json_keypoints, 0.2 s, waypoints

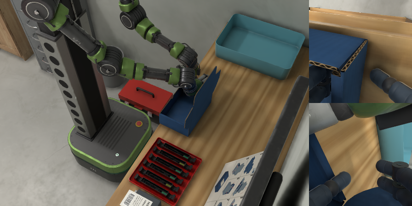R 599 157 104, 24 81 -53, 15 51 85, 31, tips 0 -20 144, 12 27 147, -12 28 147. L 515 148 27, 10 -30 -95, 0 95 -30, 28, tips 0 20 144, 12 -24 146, -12 -25 146. Base. Camera 1010 -933 1522, -33 49 -80, 86 50 -5
{"right": {"points": [570.0, 59.8, 168.3, 594.9, 144.0, 82.7, 602.5, 170.2, 125.8], "thumb": [0.0, -20.5, 143.9], "index": [11.5, 27.4, 146.8], "middle": [-11.5, 27.8, 146.7]}, "left": {"points": [502.8, 184.6, 140.4, 515.3, 171.0, 19.5, 515.1, 125.5, 34.0], "thumb": [0.0, 20.3, 144.0], "index": [11.5, -24.4, 145.5], "middle": [-11.5, -24.9, 146.1]}, "base": [0.0, 0.0, 0.000]}

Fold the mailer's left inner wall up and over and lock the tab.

{"right": {"points": [570.2, 63.6, 177.9, 592.6, 140.7, 79.8, 604.4, 182.1, 148.9], "thumb": [0.0, -51.5, 146.9], "index": [11.5, 27.5, 146.9], "middle": [-11.5, 27.7, 146.8]}, "left": {"points": [504.8, 185.2, 139.5, 517.0, 171.7, 18.5, 516.8, 125.8, 33.2], "thumb": [0.0, 24.0, 145.2], "index": [11.5, -21.5, 146.0], "middle": [-11.5, -21.7, 146.5]}, "base": [0.1, 0.1, 0.000]}
